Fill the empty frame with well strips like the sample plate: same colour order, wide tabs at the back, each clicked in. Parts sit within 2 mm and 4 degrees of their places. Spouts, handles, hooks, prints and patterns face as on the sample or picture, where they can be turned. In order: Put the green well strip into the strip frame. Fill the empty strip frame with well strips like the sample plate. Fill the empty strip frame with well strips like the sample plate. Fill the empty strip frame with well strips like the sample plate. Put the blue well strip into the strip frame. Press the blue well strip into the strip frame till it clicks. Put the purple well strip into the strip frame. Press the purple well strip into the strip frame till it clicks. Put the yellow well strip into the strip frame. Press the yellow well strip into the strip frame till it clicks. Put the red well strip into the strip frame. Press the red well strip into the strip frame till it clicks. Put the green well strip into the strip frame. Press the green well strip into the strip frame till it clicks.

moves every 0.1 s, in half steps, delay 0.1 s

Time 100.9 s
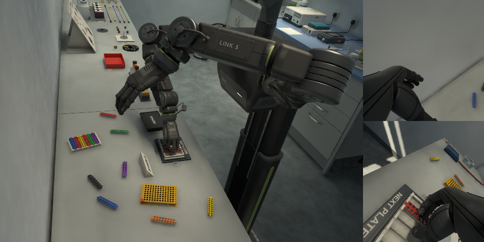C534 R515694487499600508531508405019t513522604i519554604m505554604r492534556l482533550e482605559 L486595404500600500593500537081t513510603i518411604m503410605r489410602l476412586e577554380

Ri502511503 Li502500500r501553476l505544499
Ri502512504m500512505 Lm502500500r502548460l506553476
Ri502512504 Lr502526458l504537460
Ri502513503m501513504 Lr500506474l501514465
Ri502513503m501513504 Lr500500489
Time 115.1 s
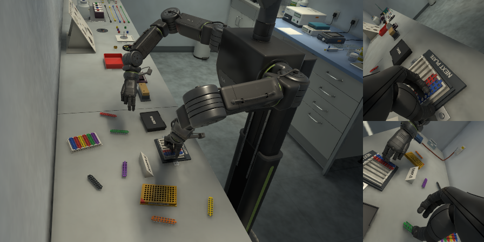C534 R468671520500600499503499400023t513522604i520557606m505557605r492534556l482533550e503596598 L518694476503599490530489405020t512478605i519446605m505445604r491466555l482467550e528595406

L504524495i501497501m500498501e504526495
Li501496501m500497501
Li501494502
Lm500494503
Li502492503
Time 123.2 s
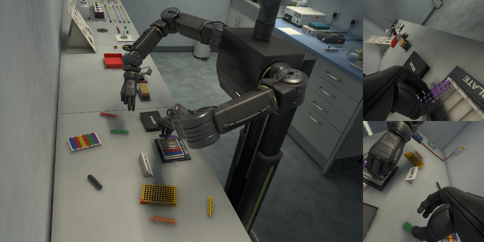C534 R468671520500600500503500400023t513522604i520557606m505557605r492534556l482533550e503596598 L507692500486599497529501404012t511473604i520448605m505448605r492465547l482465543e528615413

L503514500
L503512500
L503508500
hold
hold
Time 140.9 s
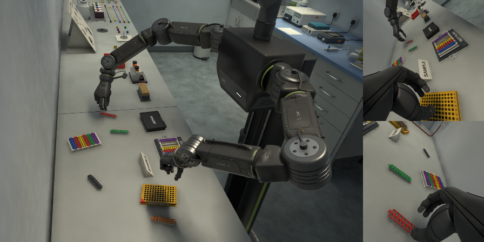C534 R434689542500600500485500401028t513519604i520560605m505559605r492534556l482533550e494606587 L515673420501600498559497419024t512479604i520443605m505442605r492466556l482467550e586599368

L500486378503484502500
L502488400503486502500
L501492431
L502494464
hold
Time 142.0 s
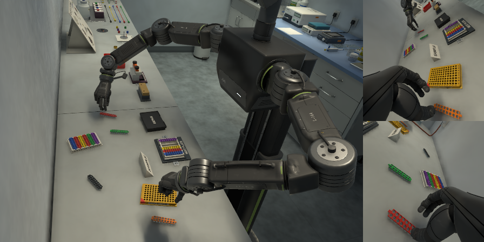C534 R434689542500600500485500401028t513519604i520560605m505559605r492534556l482533550e494606587 L515671400501600500567500425024t512479604i520443605m505442605r492466556l482467550e596598368

R503534502
R503544502e497538483
R502542501 L503498500e496494499
R502534501
R503524500
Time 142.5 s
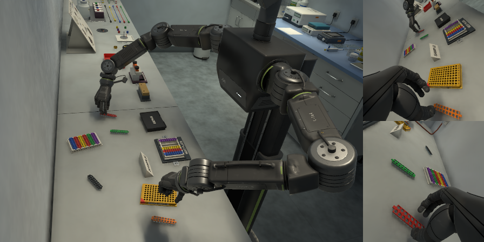C534 R434695543500600500485500401028t513519604i520560605m505559605r492534556l482533550e494611585 L515671400500600500567500425024t512479604i520443605m505442605r492466556l482467550e596598368

R503516500
R502510501
hold
hold
hold
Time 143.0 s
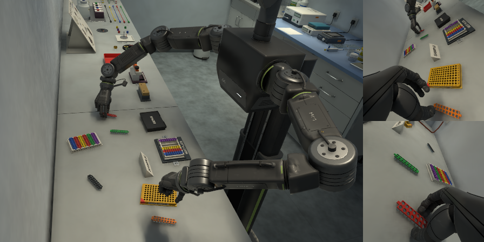C534 R434699543500600500485500401028t513519604i520560605m505559605r492534556l482533550e494614583 L515671399500600500567500425024t512479604i520443605m505442605r492466556l482467550e596597368

hold
Rt500505500i500495500m500495500
R503498500t500510500m500490500
Ri500494500m500495500
Rt500504500i500494500m500495500
Rt500499500i500498500m500499500
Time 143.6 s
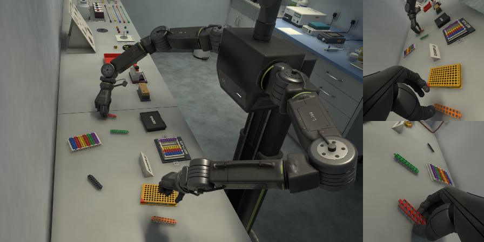C534 R434699543500600500485500401015t513526605i520554606m505553605r492534556l482533550e494614583 L515671399500600500567500425024t512479604i520443605m505442605r492466556l482467550e596597368

Rt500505498i499497499m500495498r500500499
Rt501512496i499496498m500494497r500500497l501500498
Rt501516495i499495498m500493497
R503486500
R503464500499498502500i499494498r500500498l501500498
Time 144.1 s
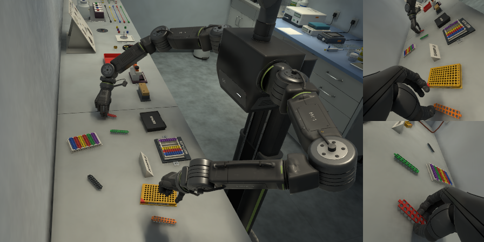C534 R434699543500600500485500401013t513527604i520553605m506552605r492534553l482533548e494614583 L515671399500600500567500425024t512479604i520443605m505442605r492466556l482467550e596597368

R516436492500494503500t501513496m499493497r500500498
R535412479501488506500r500500498l500500498
R563410462501484506500r500500498l500500498
R589428443501482506500
R606456429499482504500r500500498l500500498
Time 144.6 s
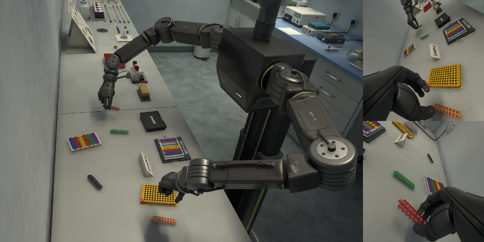C534 R443684537496600501493501400013t513527604i520553605m505552605r492534550l482533545e499604593 L515671400501600500567500425024t512479604i520443605m505442605r492466556l482467550e596597368

R617478422499482504500
R618492420498482506500
R621498420498482506500r500501498l500501499e505490506
R621498420498482506500
R624498419498482506500
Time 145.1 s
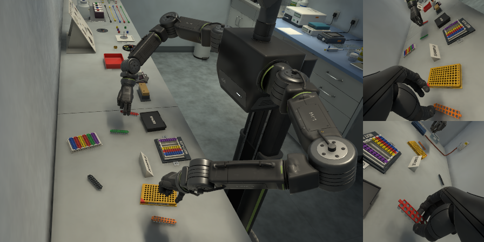C534 R467681521491600500506501400013t513527604i520553605m505552605r492534548l482533544e502600597 L515671399501600500567500425024t512479604i520443605m505442605r492466556l482467550e595597368

R622498421498482506500
R622498421496482505500
R621500420496482505500
R621502420498484506500
R620508422498484506500
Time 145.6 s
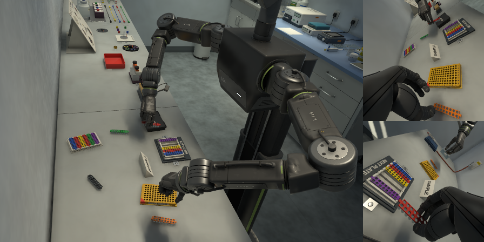C534 R493681504487599498519501402013t513527604i520553605m505552605r492535548l482534543e498604592 L515671399501600500567500425024t512479604i520443605m505442605r492466556l482467550e595597368

R616518424498484506500
R595532438496484505500
R562548459496488505500
R531546481498492503500
R514530495t500513495r500501499l500501500
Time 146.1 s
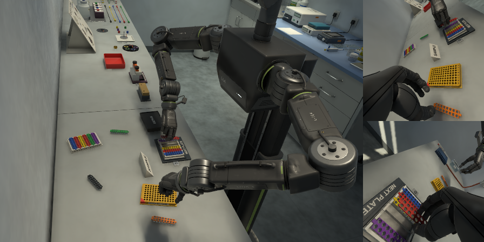C534 R510687492484599496528500404013t513527604i520553605m505552605r492535548l482534543e494615584 L515671399500600500567500425024t512479604i520443605m505442605r492466556l482467550e595597368

hold
hold
hold
hold
hold
R499500502
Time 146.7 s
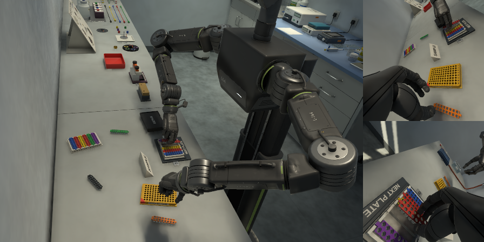C534 R511690491483598495529500404013t512527604i520553605m505552605r492536547l482535543e495618582 L515671399500600500567500425024t512479604i520443605m505442605r492466556l482467550e595597368

R498500503
hold
hold
hold
R503500502496492502500
R503502502495486504500
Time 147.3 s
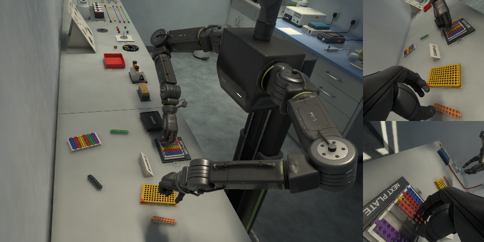C534 R510690492483598495530500404013t512527604i520553605m505552605r492536547l482535543e495617582 L515671399500600500567500425024t512479604i520443605m505442605r492466556l482467550e595597368

R505504504495486504500
R503506502496492502500
R503506502
R502510501
R503510502
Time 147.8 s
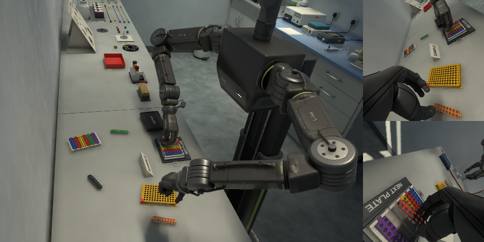C534 R511691492482598491536498407013t512527604i520553605m505552605r492536547l482535543e495617582 L515671399500600500567500425024t512479604i520443605m505442605r492466556l482467550e595597368

R502512501
R502508501
R502506501
hold
hold
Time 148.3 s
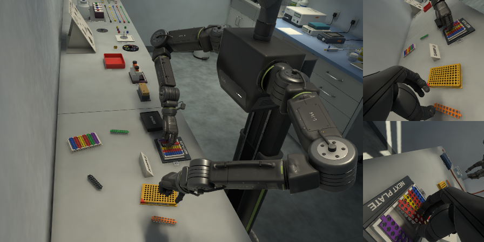C534 R511693492482598491536498407013t512527604i520553605m505552605r492536547l482535543e495618582 L515671399500600500567500425024t512479604i520443605m505442605r492466556l482467550e595597368

R502500501
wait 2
Rt500507498i500497499m500496498
Rt500501500i500499500m500499500
Rt500499500i500501500m500501500
Rt500499500i500502500m500502500
Rt500498500i500503500m500503500
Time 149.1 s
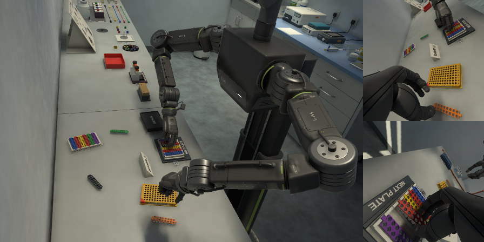C534 R511694492482598491536498407016t512525604i520554605m505553605r492536547l482535543e495618582 L515671399500600500567500425024t512479604i520443605m505442605r492466556l482467550e595597368

hold
Ri500501500m500501500
Rt500499500m500502500r500500503l500500501
Rt500499500i500501500r500499503l500499504
Rt500498500r500498506
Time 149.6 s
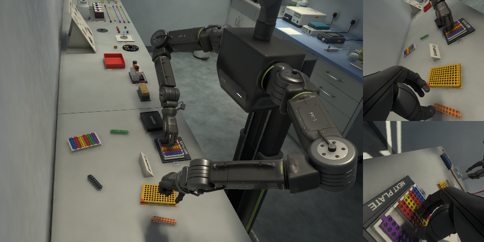C534 R511694492482598491536498407020t512523604i520556605m505556605r492535548l482535544e495618582 L515671399500600500567500425024t512479604i520443605m505442605r492466556l482467550e595597368

Rr500500504l500499502
Rr500500503l501499503
Rr500500503l501499503
Rr500500502l500500502
Rl500500501
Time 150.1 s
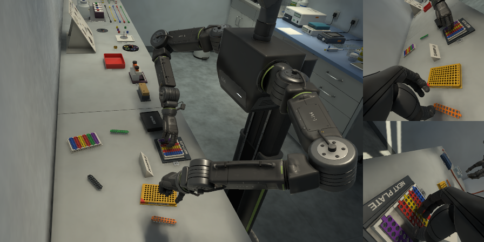C534 R511694492482598491536498407022t512522604i520557605m505557605r492534554l482533549e495618582 L515671399500600500567500425024t512479604i520443605m505442605r492466556l482467550e595597368

R502496504504500498500r500500501l500500501e490488493
R502492507509502494500
R503490512517506487500
R506492519526510482500
R505496524528510478500
